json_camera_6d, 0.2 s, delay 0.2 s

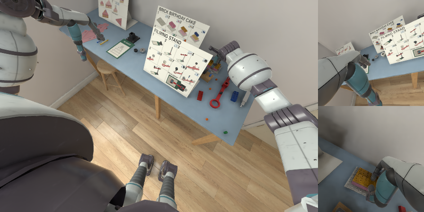R 440 -329 853, -7 36 93, 63 -71 32, 7, tips 24 38 133, 27 76 135, 8 56 78. L -306 -274 487, 0 41 91, -31 87 -39, 119, tips 21 14 152, 30 -130 154, 6 -130 154. Base. Camera 679, 0 -41 -91
{"right": {"position": [0.440, -0.329, 0.853], "rotation": [-0.773, -0.610, 0.175, 0.631, -0.708, 0.317], "gripper": 0.007, "thumb": [0.024, 0.038, 0.133], "index": [0.027, 0.076, 0.135], "middle": [0.008, 0.056, 0.078]}, "left": {"position": [-0.306, -0.274, 0.487], "rotation": [0.950, 0.284, -0.127, -0.311, 0.867, -0.388], "gripper": 0.119, "thumb": [0.021, 0.014, 0.152], "index": [0.030, -0.130, 0.154], "middle": [0.006, -0.130, 0.154]}, "base": [0.000, 0.000, 0.000]}

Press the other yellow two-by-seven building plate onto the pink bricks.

{"right": {"position": [0.440, -0.330, 0.851], "rotation": [-0.773, -0.609, 0.175, 0.630, -0.708, 0.318], "gripper": 0.000, "thumb": [0.025, 0.044, 0.131], "index": [0.027, 0.070, 0.133], "middle": [0.008, 0.056, 0.079]}, "left": {"position": [-0.306, -0.274, 0.487], "rotation": [0.950, 0.284, -0.128, -0.311, 0.867, -0.390], "gripper": 0.119, "thumb": [0.021, 0.014, 0.152], "index": [0.030, -0.130, 0.154], "middle": [0.006, -0.130, 0.154]}, "base": [0.000, 0.000, 0.000]}
